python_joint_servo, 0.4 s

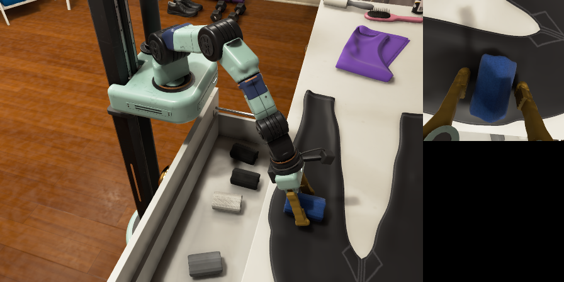R joints 33 56 79 27 22 123, 463 -213 236, 45 -8 -89, 0 -100 9, 78. Torso joints 714. Camera 427 -748 932, -23 67 -70, 95 32 -1
arm.servo_j([0.572, 0.973, 1.386, 0.478, 0.383, 2.144])
arm.gripper.move(0.078)
torso.move(0.714)

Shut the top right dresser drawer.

arm.servo_j([0.588, 0.859, 1.491, 0.483, 0.396, 2.127])
